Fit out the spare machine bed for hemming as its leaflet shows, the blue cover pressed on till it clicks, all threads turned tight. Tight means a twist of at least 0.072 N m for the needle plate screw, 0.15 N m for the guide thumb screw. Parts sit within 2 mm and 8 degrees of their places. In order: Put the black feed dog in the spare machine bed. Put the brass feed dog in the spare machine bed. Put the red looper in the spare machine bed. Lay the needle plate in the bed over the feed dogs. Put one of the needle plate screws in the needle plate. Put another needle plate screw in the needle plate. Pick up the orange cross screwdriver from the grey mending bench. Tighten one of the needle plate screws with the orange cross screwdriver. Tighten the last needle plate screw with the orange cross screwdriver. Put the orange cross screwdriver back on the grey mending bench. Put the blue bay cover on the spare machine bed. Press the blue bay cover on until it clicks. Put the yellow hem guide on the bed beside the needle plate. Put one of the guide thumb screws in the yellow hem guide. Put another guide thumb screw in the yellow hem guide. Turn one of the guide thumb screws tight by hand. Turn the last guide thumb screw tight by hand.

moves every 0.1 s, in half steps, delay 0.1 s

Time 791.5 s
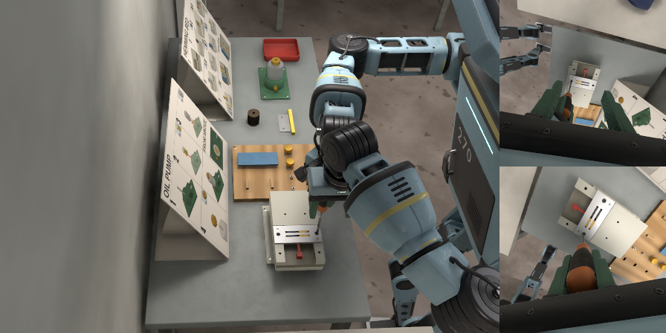C548 R548741445500600502427499568029e563694520 L544710412499600509400500495060e587676346

R496516502500548500500
R496508506498592500500
R494508504500612500500e502504506
R496508506500614500500e502502506
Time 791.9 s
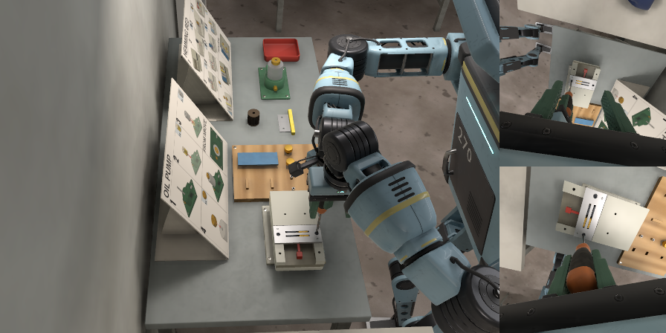C548 R547743445500600501455499589029e563696520 L544710412499600509400500495060e587676346

R500508506500614502500e500504506
R502508506500616502500e500508508
R500508506500618500500e500508506
R500508506500616500500
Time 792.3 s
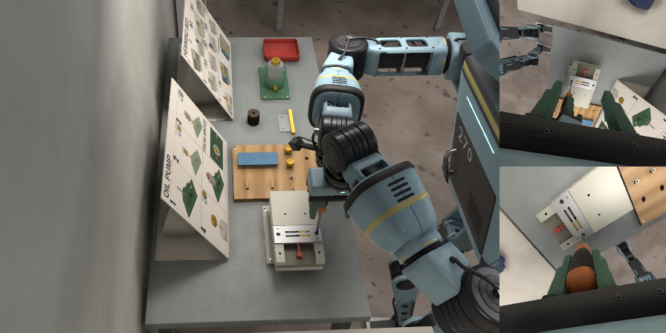C548 R547743446499600501538499592029e563696521 L544710413499600509400500495060e587676346

R502508506500616500500
R502508506500616500500
R506508504500616502500
R508508504500616502500e500504502
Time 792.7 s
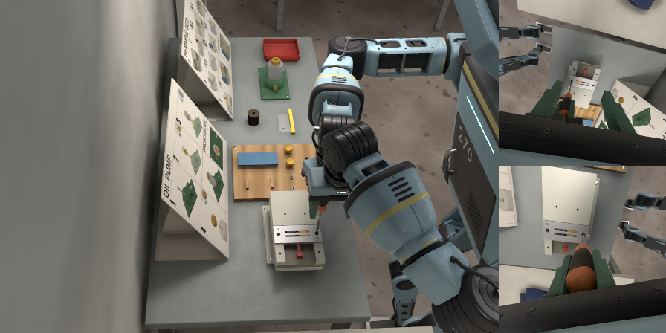C548 R548743447500600501595500531029e563698522 L544710412499600509400500495060e587676346

R504508502500618500500
R506508500500616500500
R504508496502614500500
R504508498500612500500
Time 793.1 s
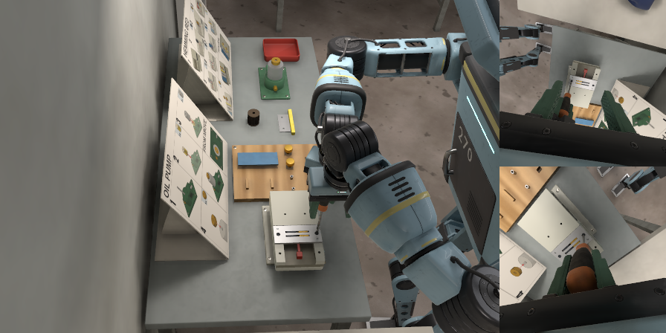C548 R549743447499600501585501447029e563699523 L544710412499600509400500495060e587676346

R498500502500462500500
hold
hold
hold
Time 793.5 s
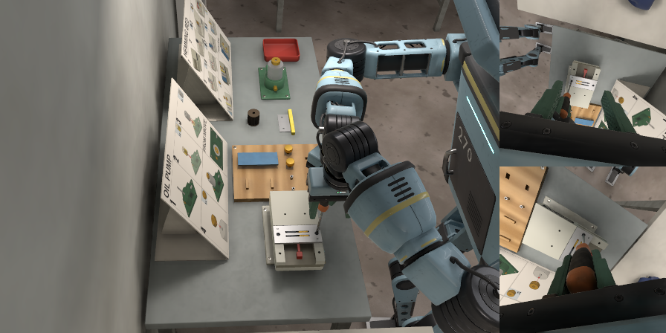C548 R549743447499600501579501438029e563700523 L544710413499600509400500495060e587676346

hold
R502500500500518502500
R504500498500536502500
R502500498500542500500e500496500
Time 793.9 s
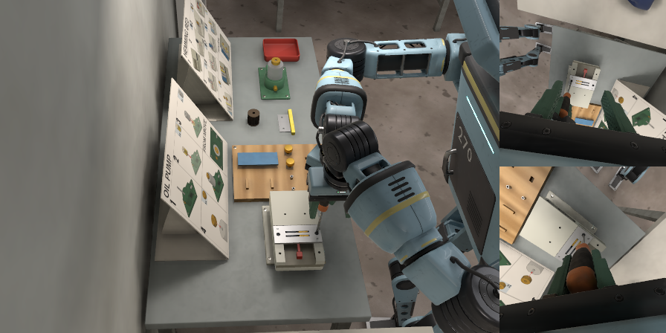C548 R549743447499600501579502439029e563700523 L544710412499600509400500495060e587676346

R502500498500540500500
R500500498500526500500
hold
hold
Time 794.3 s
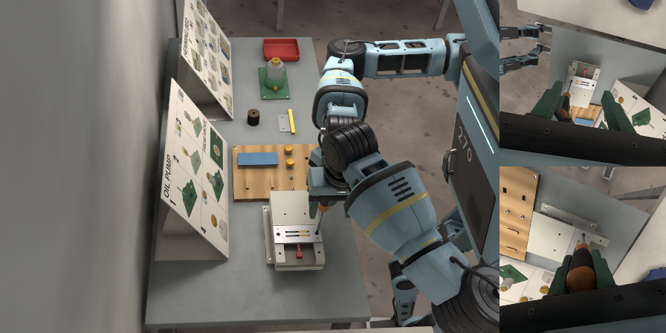C548 R550743447498600502561502420029e563699522 L544710412499600509400500495060e587676346

R500500502498502500500
hold
hold
R500468500e498474498
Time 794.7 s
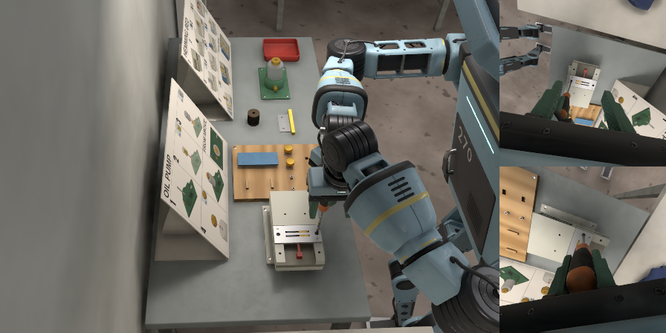C548 R550743447499600501560502420029e563700523 L544710412499600509400500495060e587676346

R500440502e498442498
R500440500504502504500e500440492
R498480502508496506500
R492498500512468508500
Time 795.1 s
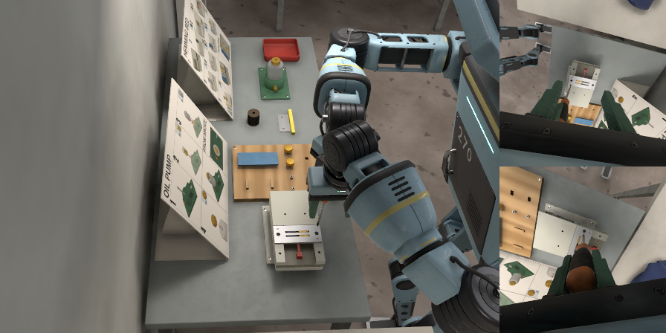C548 R550734447497600502559503419029e563691522 L544709413499600509400499495060e587676346

R490494500514440514500
R490490500514428518500
R490490498514424522500
R488490498510424526500e502474512
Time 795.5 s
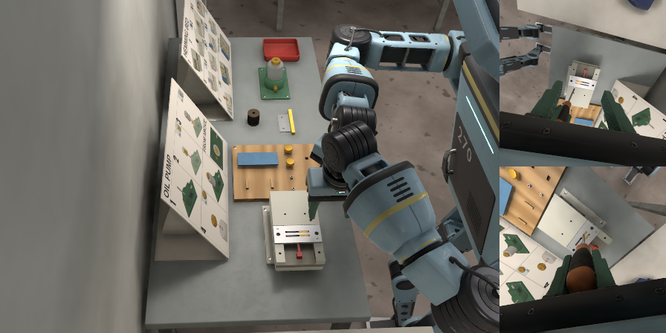C548 R548733447486599509583516447029e563688520 L544710412499600509400500495060e587676346

R486490498506426528500
R486490492504428528500
R486492490500428528500
R486492490496426528500
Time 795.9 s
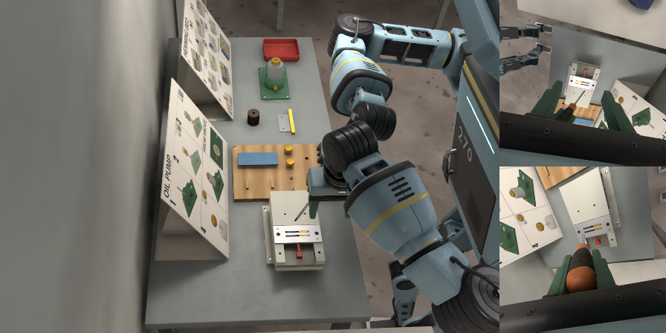C548 R545731446463593500593537501029e564684524 L544710413499600509400500495060e587676346

R488492488492428526500
R490494486488426526500
R492494486484426524500
R492494488480426520500
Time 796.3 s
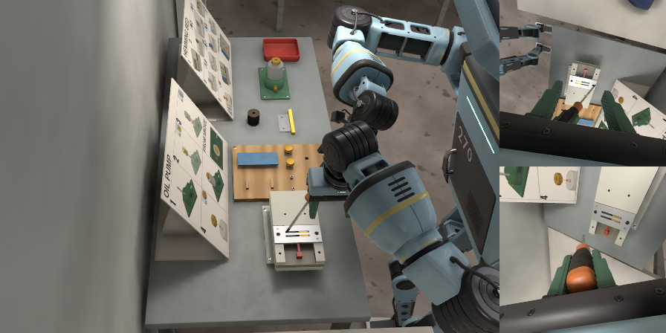C548 R542729443453583470569556546029e565687538 L544710412499600509400500495060e587676346

R496496488478426518500 L500502502
R498496490480434512500 L498508518
R500494490484440508500 L498514534
R504496494486444506500 L498518546
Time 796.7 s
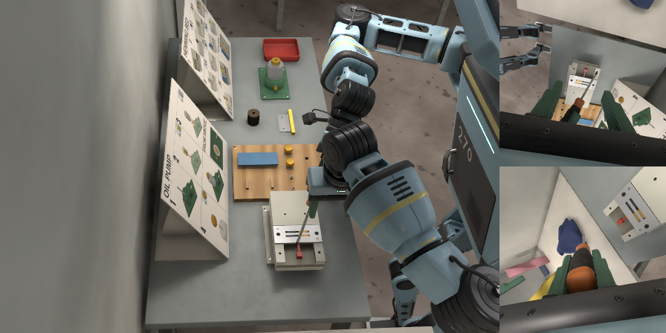C548 R541729441469571437530570564029e569695552 L544710414499600510400500495060e586676347

R504498494490444504500 L496520554
R506500498492446502500e498550488 L496524562
R504500498494460502500 L496532562
R502502500 L496542556
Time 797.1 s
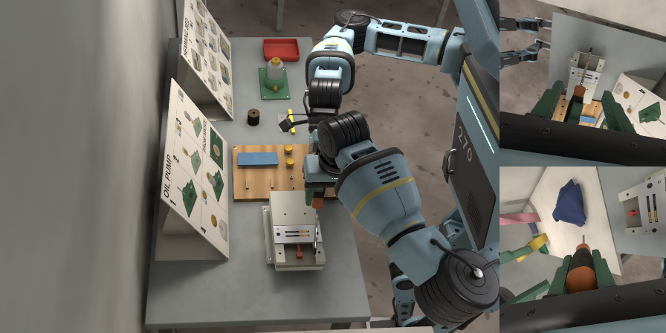C548 R542728440497565424501576565029e570702554 L544715426499600509400500495060e581677355

L498546542
L500552526
R502500500 L502548512
L500540506
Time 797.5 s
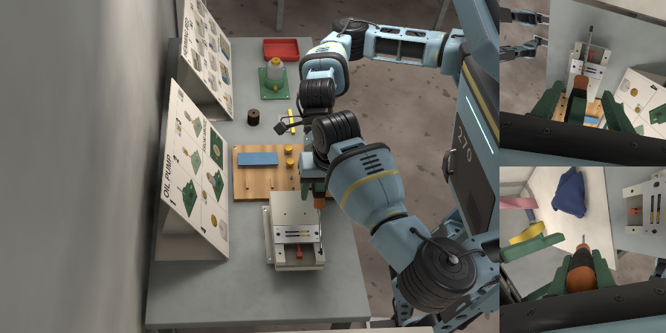C548 R543728440502564423496577564029e570704553 L543725435500600509400500495060e577682361

L500526502
L500510500500500500460
L500502500500500500460
L500500500500500500460
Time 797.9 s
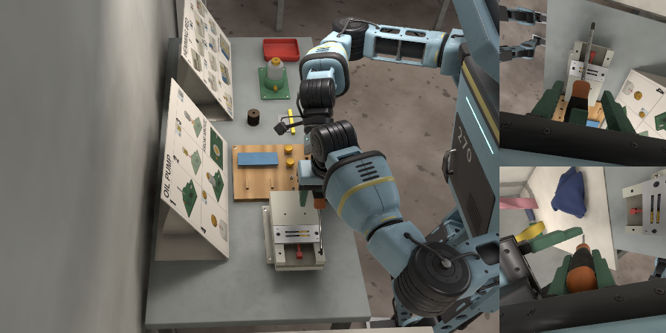C548 R543728440502564423496577564029e570704553 L543731436499600509400500495053e576685362

L500500500500500500461
R502500498500498498500
hold
hold
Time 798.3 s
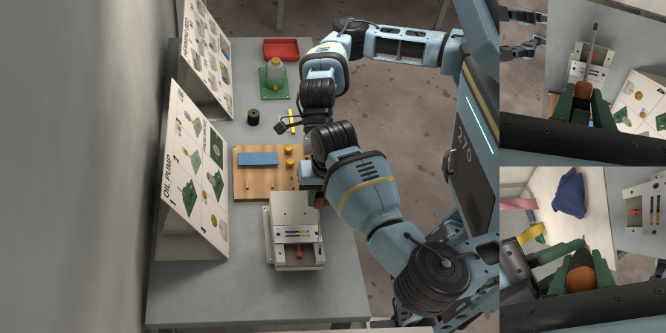C548 R542728440502564423496577564029e570704553 L543731436500600509400500495026e576685362

hold
R504500500500498498531 L498500500
hold
hold
R500500500500500500500
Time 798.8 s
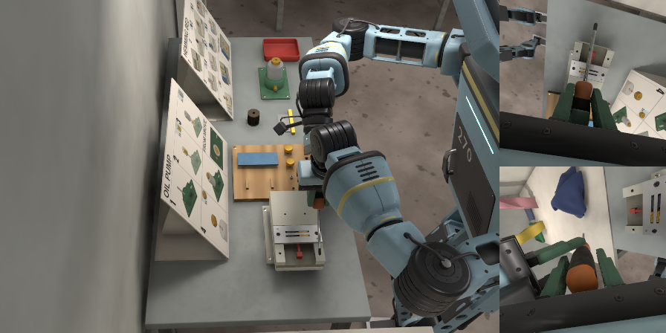C548 R543728440503564423496577564049e570704553 L543731436499600509400500495026e576685362

hold
hold
R498492510
R498470538
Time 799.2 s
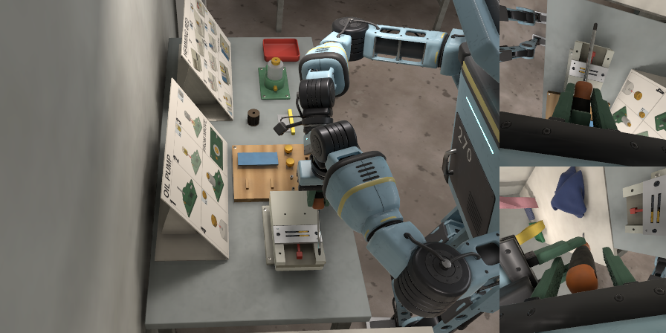C548 R543728440503564423496577564060e570704553 L543731436499600510400500495026e576685361

R498448564
R498438574
R496452574502500504500
R490492568508500514500
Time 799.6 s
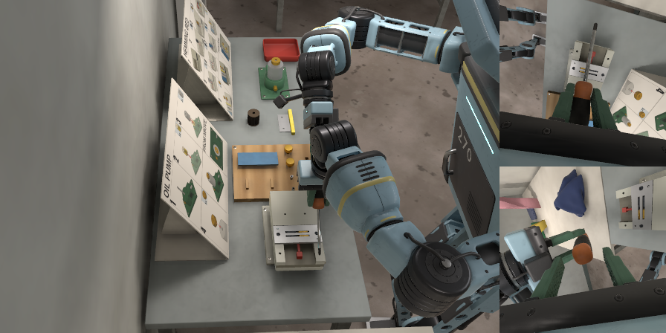C548 R542717453502564423496577564060e574701562 L543731436499600509400500495026e576685362

R482532568514502522515 L492504496498500500500
R474564574518508530500 L472516486492500500500
R470578582520514536500e548506558 L452532478486508500500
R472580584520518536500e550504556 L438552472480530500500
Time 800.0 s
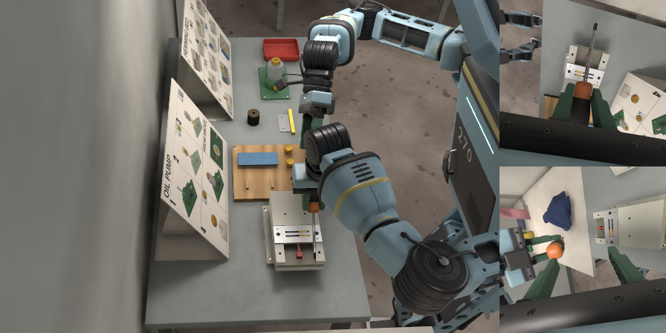C548 R537726469486571431485567572075e581701572 L539734434500600505400500496026e576685363

R472578584522518536500 L432566466478550502500
R472582584524518536500 L430574466476560506500
R470578584526518536500 L426572466478562510500
R472578584528518534500 L426572466478560510500
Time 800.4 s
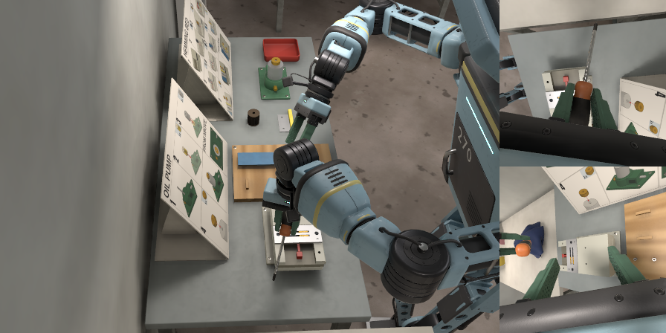C548 R531743488458574448479548585075e592703584 L524748427496599489406500533026e573690371

R472578586528518532500 L424574468478560514500
R472578588528518532500 L422574470480562516500
R472578588530518532500 L422572470482562518500
R474578584532518530500 L422572472486562520500
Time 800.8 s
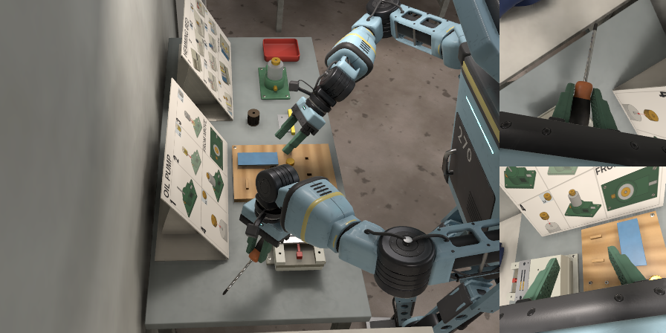C548 R526761507435570470482524595075e601709589 L507764420480596479430501571026e571696377

R476576574530518528500 L422572474488562522500
R482566556524518522500 L424576476490560522500
R488548536516516514500 L434574482492560522500e508542500
R494524520508510506500 L450568490496562520500e510538492
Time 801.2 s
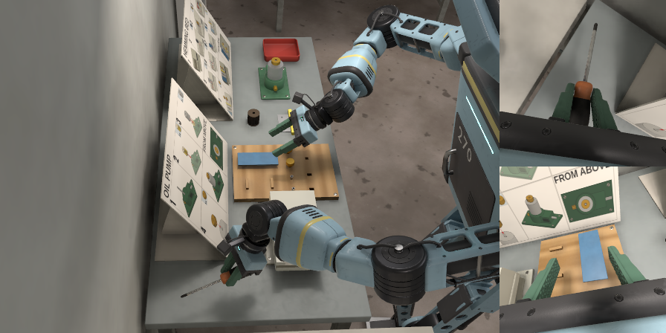C548 R522776522421561492492502600075e604718589 L490781415457589486468500595026e572706378

R498506506502504502500 L468558496498562514500
L486552500500562508500
L496536506502554504500
L498516504502530502500
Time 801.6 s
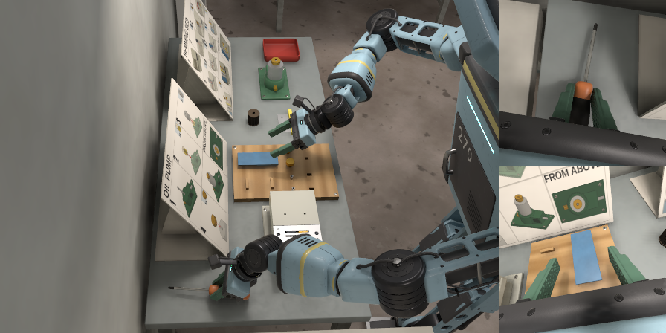C548 R521778523420559496495500600075e604720588 L485793414448585507514501599026e574714376

L500504502500508500516
hold
hold
hold
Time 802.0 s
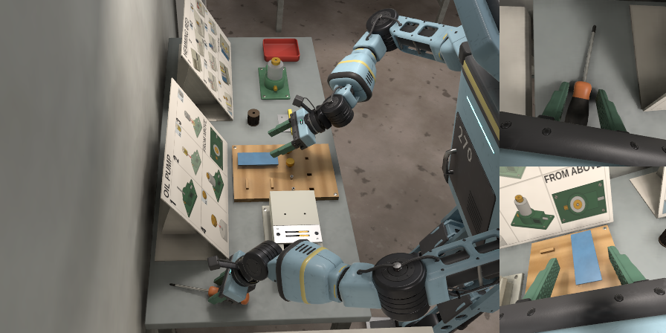C548 R521778523420559496495500600075e604720588 L484794415448585511522501598042e575716375

hold
hold
R482518498 L500472500
R464538494502500498500 L502444498
R460544494 L518436488502500504500
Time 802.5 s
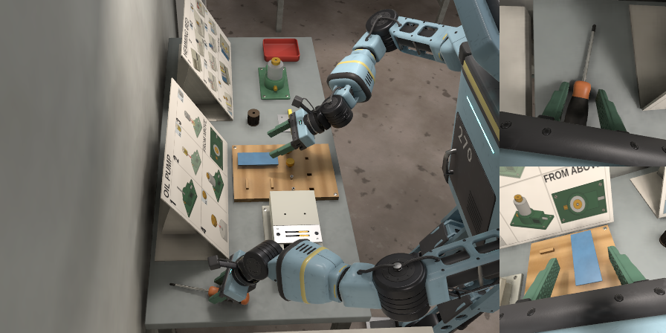C548 R520780523420559496495500600075e603721587 L485792415448585511522501598042e574714374

R464544496 L540442480502504508508
R480538498500498500500 L562440470504514510500
R492528498 L576436466506526512500
R500514500 L584436462506530514500e568458388
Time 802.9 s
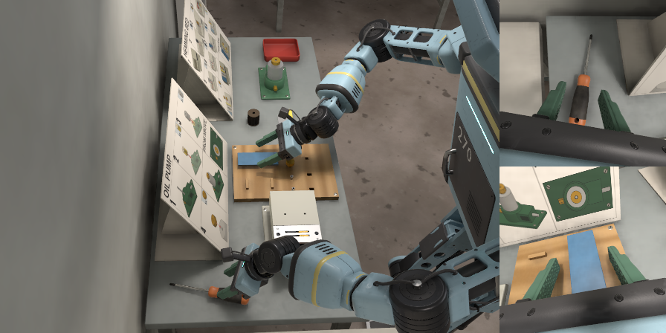C548 R512789522420560496494499600075e599726582 L492778411444582515526500597050e579705358

R502506498500500500460 L586438462506532514500e576460396
R500500500500500500460 L586440464508532512500e584466406
R500500502500500500460 L588440462508532512500e592470414
R500498502500500500460 L588436462508532512500e598468424
